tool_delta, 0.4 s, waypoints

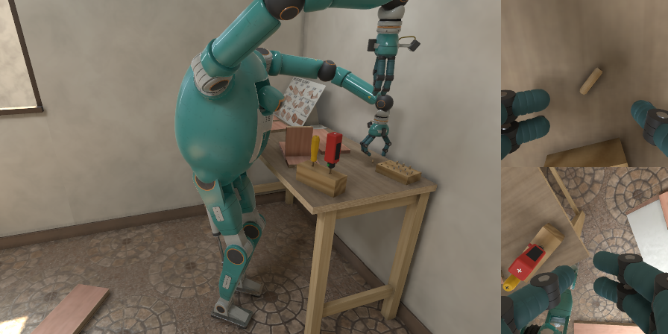R 367 154 896, 2 100 3, -13 4 -99, 14, tips 0 -17 146, 12 15 147, -12 15 146. L 573 519 1316, 0 100 1, 98 0 18, 62, tips 0 46 145, 12 -33 134, -12 -33 135. Base. Camera 1325, 0 41 91, 100 -1 0

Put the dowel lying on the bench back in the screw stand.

R500500500500500500501t500500500i500500500m500500500 L499500502500500500471t500482484i500512497m500512496 B500500500
